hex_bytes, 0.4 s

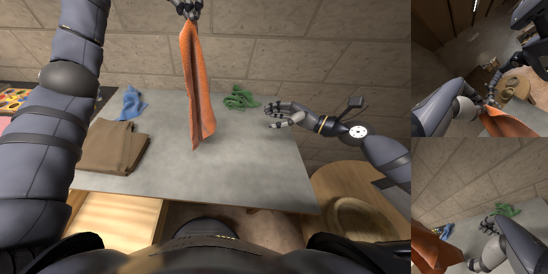R 232 344 356, -94 34 9, 9 0 100, 70, tips 15 4 124, 21 89 125, 4 89 126, -12 90 122, -28 91 108. L -32 72 381, 45 86 -22, -78 50 37, 0, tips 15 -40 125, 21 -51 126, 4 -52 126, -12 -47 122, -28 -49 109. Base. Head 0 53. Camera 1365, 0 80 61, 100 0 0

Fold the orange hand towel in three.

800800800800800800453800800800800800800800800800800800800800800800800800800800800800FFF800800800800800800800800800800800800800800800800800800800800
